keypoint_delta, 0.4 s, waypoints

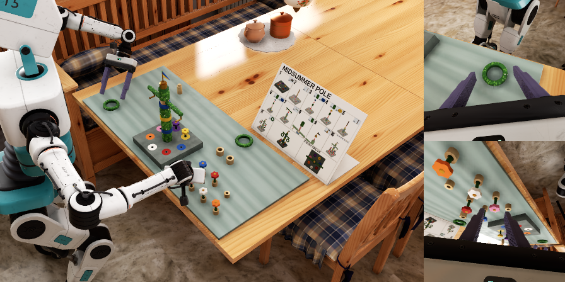R -72 1250 1172, 8 76 64, -99 1 11, 48. L -428 1290 1706, -26 70 -67, -93 0 36, 91. Base. Camera 1351, 0 68 74, 100 0 0

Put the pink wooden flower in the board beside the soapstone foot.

R503522513499501499499501499 L500500500 B500500500
